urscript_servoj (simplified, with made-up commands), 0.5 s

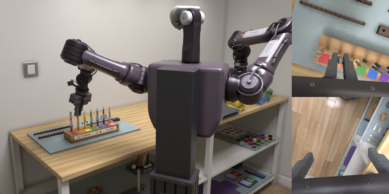R joints 141 25 -129 97 -72 43 153, 490 -150 278, 0 0 -100, 0 100 0, 110. L joints 56 139 -75 118 -62 2 -27, 167 637 149, 7 30 -95, 97 -25 -1, 10. Torso joints 722. Base. Camera -1082 -291 621, 89 38 -24, 39 -92 0
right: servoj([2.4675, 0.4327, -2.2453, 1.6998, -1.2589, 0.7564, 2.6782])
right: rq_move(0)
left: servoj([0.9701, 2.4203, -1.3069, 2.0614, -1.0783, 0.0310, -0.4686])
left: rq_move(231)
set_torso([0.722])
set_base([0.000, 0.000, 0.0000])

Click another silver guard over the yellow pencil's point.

right: servoj([2.4694, 0.4349, -2.2453, 1.7017, -1.2594, 0.7562, 2.6778])
left: servoj([0.9672, 2.4187, -1.3032, 2.0591, -1.0836, 0.0369, -0.4683])
left: rq_move(203)
set_base([0.000, 0.000, -0.0001])
